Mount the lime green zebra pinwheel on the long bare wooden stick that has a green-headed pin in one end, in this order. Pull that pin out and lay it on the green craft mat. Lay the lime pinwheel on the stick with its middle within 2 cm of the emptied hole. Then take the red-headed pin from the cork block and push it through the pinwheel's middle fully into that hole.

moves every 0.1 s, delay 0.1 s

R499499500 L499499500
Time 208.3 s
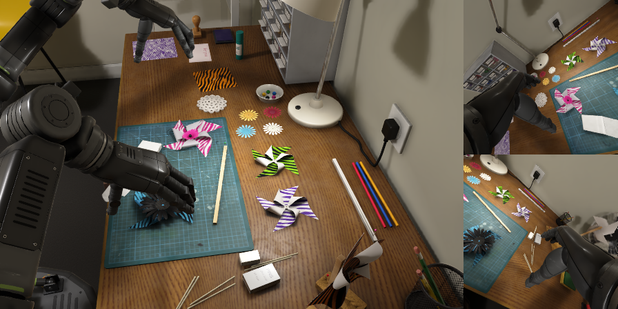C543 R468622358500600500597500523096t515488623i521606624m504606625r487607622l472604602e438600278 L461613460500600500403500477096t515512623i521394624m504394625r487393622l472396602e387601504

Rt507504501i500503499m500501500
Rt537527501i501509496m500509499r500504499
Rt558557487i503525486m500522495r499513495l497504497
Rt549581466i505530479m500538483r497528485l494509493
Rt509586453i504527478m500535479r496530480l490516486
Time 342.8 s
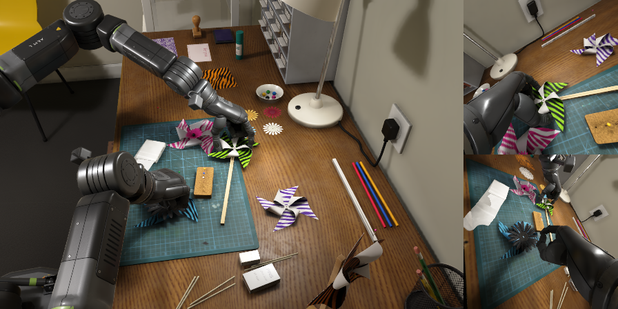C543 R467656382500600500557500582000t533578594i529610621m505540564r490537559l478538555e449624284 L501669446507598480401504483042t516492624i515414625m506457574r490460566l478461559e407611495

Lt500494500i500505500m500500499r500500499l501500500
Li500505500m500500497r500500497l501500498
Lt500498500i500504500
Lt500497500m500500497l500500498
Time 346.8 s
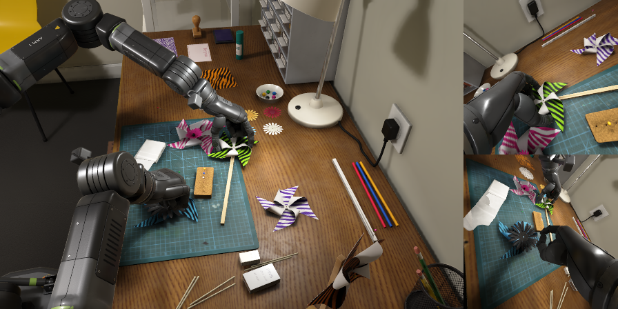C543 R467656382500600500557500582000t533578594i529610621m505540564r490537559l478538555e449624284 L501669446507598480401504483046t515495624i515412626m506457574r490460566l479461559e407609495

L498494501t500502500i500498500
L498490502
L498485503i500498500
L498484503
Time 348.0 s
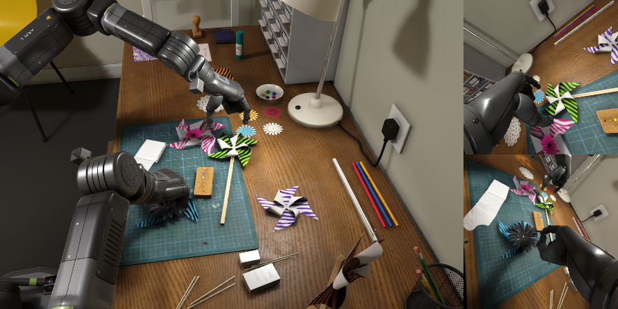C543 R467656382500600500557500582000t533578594i529610621m505540564r490537559l478538555e449624284 L497654452500600499403500474049t515497624i515409626m506457574r490460566l479461559e406599490

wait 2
Lt500501500i500499500
Lt500504500i500495500
Lt500509500i500490500
Lt500513499i500488498
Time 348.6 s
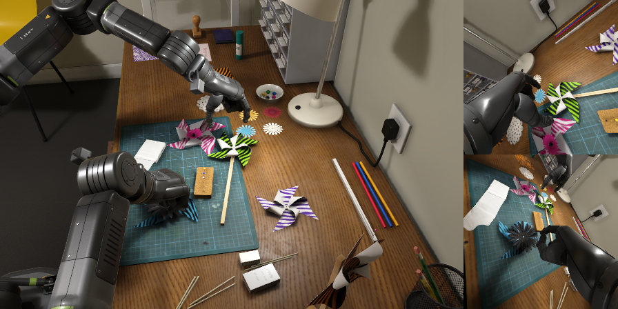C543 R467656382500600500557500582000t533578594i529610621m505540564r490537559l478538555e449624284 L497653452500600500403500474051t515498624i515408626m506457574r490460566l479461559e407598489

Lt500511498i500491498
hold
hold
Lt500501500
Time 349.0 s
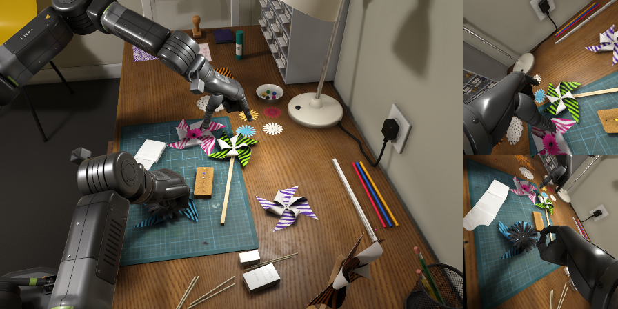C543 R467656382500600500557500582000t533578594i529610621m505540564r490537559l478538555e449624284 L497654452500600500403500474070t515511623i515396624m506457574r490460566l479461559e407598489

hold
hold
hold
L497498503500499500500t500490502i500505502
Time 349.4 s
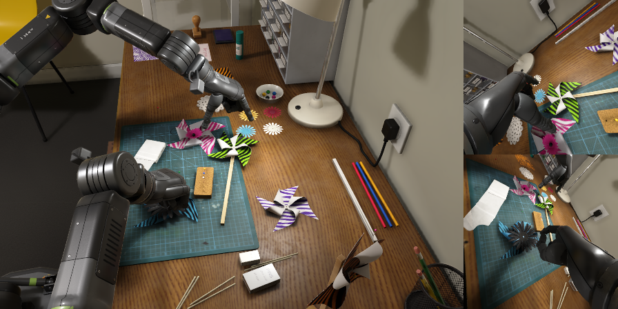C543 R467656382500600500557500582000t533578594i529610621m505540564r490537559l478538555e449624284 L497654452500600500403500474072t515512623i515394624m506457574r490460566l479461559e407598489

R500499501500499500500 L494498505500498500500t500485501i500511502
R502500502 L488498511500496500500t500486499i500511501
R503501503500498500500 L482498515500494500500t500490494i500512497
R504501504500498500500 L477497521500491500500t500490488i500511491
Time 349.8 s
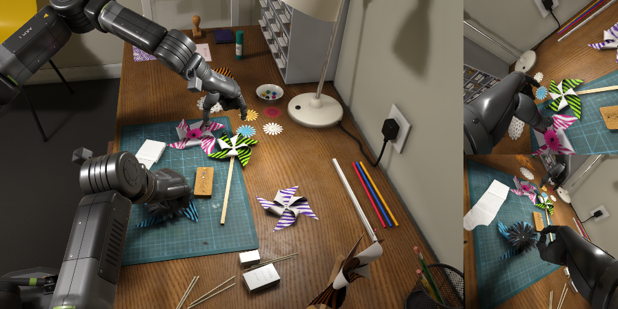C543 R467656382500600500557500582000t533578594i529610621m505540564r490537559l478538555e449624284 L494653455500600500405500470050t515497624i515406625m506457574r490460566l479461559e405597491

R504501505500497500500 L473497525500489500500t501489484i501512484
R505501505500497500500 L470498528500488500500t501490488i501511486e476497517
R505501505500497500500 L468498529500488500500t501488493i501510491e474499518
R506501505500498499500 L468497529500488500500t501490498i501510497e474500517
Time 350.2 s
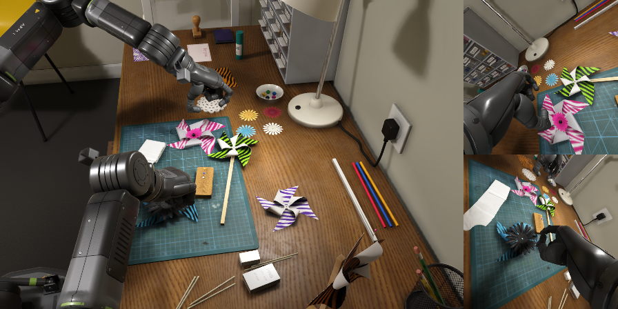C543 R469657384500600500553500585000t533578594i529610621m505540564r490537559l478538555e450625286 L484653464500600500410500457028t516483608i516423609m506457574r490460566l479461559e396597497

R505501505500497499500 L468497529500488500500t501488499i501510499e474502516
R505501505500497500500 L469498528500488500500t501493500i501510500e475506516
R505502504500497500500 L469501526500487501500i500505500e478514517
R506501505500498500500 L471503523500487501500t500497500i500504500e481515515
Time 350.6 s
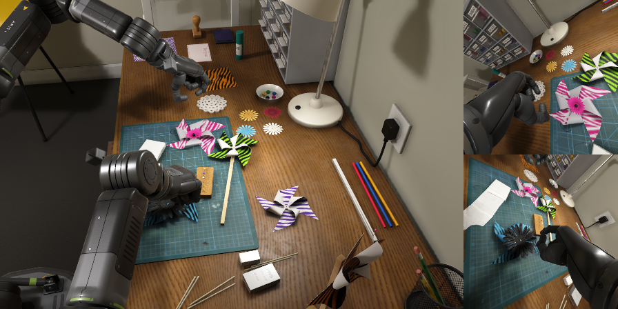C543 R472658386500600500550500587000t533578594i529610621m505540564r490537559l478538555e451625288 L471653475501600500418501442010t518471606i518435608m506457574r490460566l479461559e385598504

R506502504500498500500 L473505521500487501500t500502499i501504499m500500499
R505501504500497500500 L475506518500487501500t499503500i500502500m500499500
R505501504500497500500 L476507516500486501500t500499500
R505501505500497500500 L476509515500486501500t501495498i501504498m500500499r500499499l500500499
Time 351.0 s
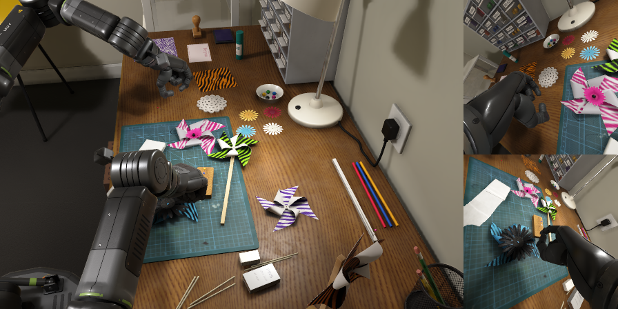C543 R474659388500600500547500588000t533578594i529610621m505540564r490537559l478538555e452626290 L461655483500600499430500428010t517472606i518438607m506456574r490460566l479461559e377603509

R506501505500497500500 L476510515500486501500t500499500i500500501m500500501r500500501l500501500
R506501504500497499500 L476510515500487501500t500499500i500501500m500500501r500500501e489516508
R505501504501497499500 L477509515500487500500i500498501m500500501l500500501
R505501504 L480509513500486500500i500499500
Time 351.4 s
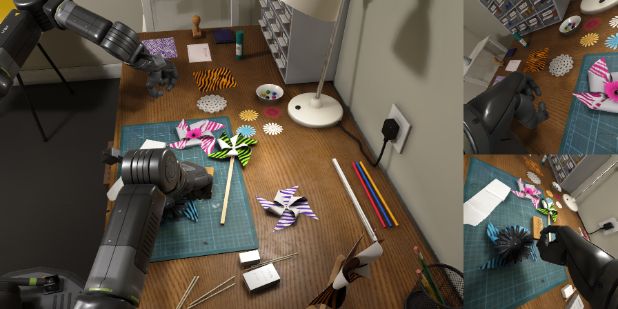C543 R477660390500600500543500590000t533578594i529610621m505540564r490537559l478538555e453627292 L451659489499600499445499417006t518469606i518439608m506456574r490460566l479461559e371607512

R505501504500498500500 L484508510500487500500
R506501504500497500500 L487509507500492501500
R505502504500497500500 L490510505
R505501504500497500500 L494511503
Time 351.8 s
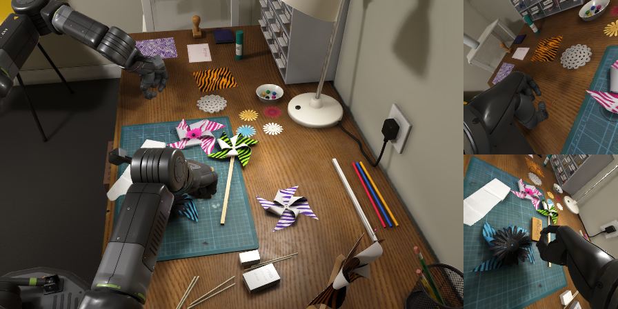C543 R479661392500600500540500592000t533578594i529610621m505540564r490537559l478538555e454628294 L445663493500600498457498410006t518468606i518438608m506456574r490460566l479461560e368611514

R504500503 L497511501
R503500501500499500500 L498510500
R501500500 L499508499
hold
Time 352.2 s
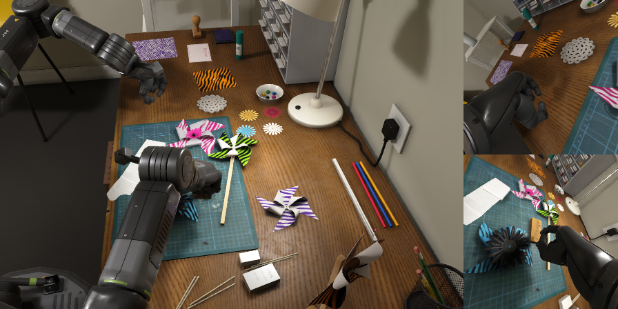C543 R481661394500600500538500593000t533578594i529610621m505540564r490537559l478538555e455628296 L444668494499600499457498410006t518468606i518438608m506456574r490460566l479461560e366613515

hold
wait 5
L500498498
hold
hold
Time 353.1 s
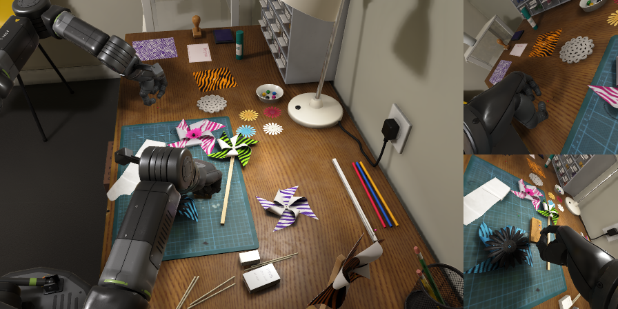C543 R481662394500600500538500593000t533578594i529610621m505540564r490537559l478538555e455628296 L444669494499600499457498410006t518468606i518438608m506456574r490460566l479461560e367614515

hold
L500503499
L500506499
L500510498
L500510498
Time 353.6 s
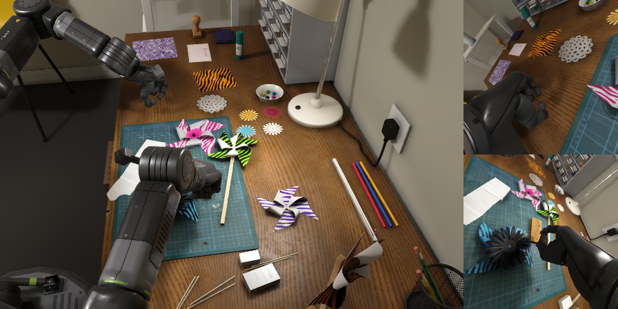C543 R481662394500600500538500593000t533578594i529610621m505540564r490537559l478538555e455628296 L444670494499600498457498410006t518468606i518438608m506456574r490460566l479461560e367614515

L499509499
L499507499e502498499
L499505499
L500503499
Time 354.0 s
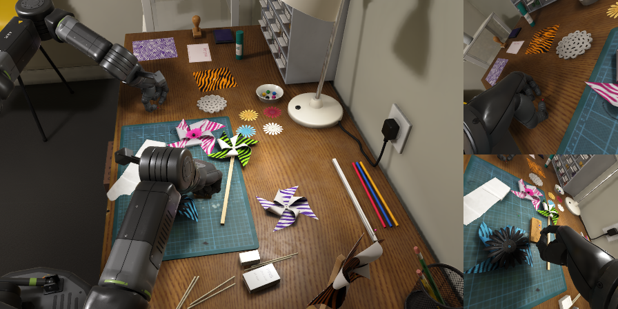C543 R481662394500600500538500593000t533578594i529610621m505540564r490537559l478538555e455628296 L444674493499600498457498410006t518468606i518438608m506456574r490460566l479461560e368615515

hold
hold
L499500499i499499501
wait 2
Lt500495501i500504501
hold
